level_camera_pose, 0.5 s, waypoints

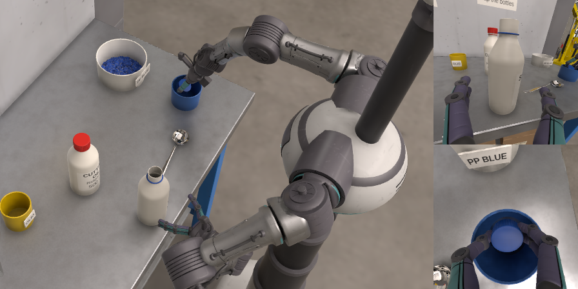R 74 1279 1111, -36 91 21, 51 0 86, 28, tips 0 -19 95, 8 19 96, -8 21 96. L 69 1229 691, -75 7 65, 65 0 76, 83, tips 0 49 96, 8 -49 97, -8 -49 97. Camera 1335, 11 81 58, 99 -13 0
R518820528464591521551500586028t500500500i500500500m500500500 L517807423425507565565500576083t500500500i500500500m500500500

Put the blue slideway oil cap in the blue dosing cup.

R518821528464591521551500586030t500499500i500501500m500501500 L522806419425507565565500576083t500501500
